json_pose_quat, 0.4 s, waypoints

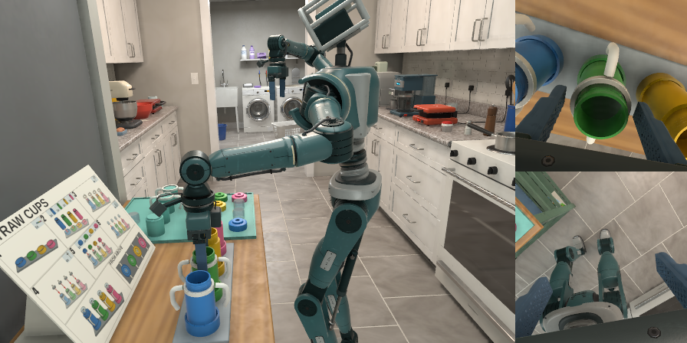R 316 -156 371, 0 0 -100, 0 -100 0, 110. L 190 694 107, 0 0 -100, 48 -87 0, 72. Base. Camera -205 1281 522, 38 -87 -30, -92 -39 -3
{"right": {"position": [0.316, -0.156, 0.371], "rotation": [0.001, -1.000, 0.000, 0.001], "gripper": 0.110}, "left": {"position": [0.190, 0.694, 0.107], "rotation": [0.001, -0.968, -0.250, -0.002], "gripper": 0.072}, "base": [0.000, 0.000, 0.000]}

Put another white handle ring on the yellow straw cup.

{"left": {"position": [0.190, 0.692, 0.123]}}
